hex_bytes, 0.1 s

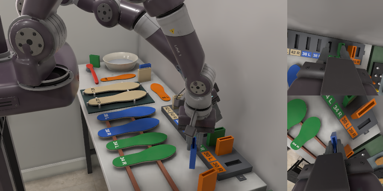R 145 496 657, 3 99 16, 99 0 -17, 15. L 230 478 800, 46 87 17, 35 0 -94, 38. Base. Camera 598, 0 46 89, 100 0 0

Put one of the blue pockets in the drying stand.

8BF8058287CE8058E2E1A8266DB82880B7CF7FC986800800800
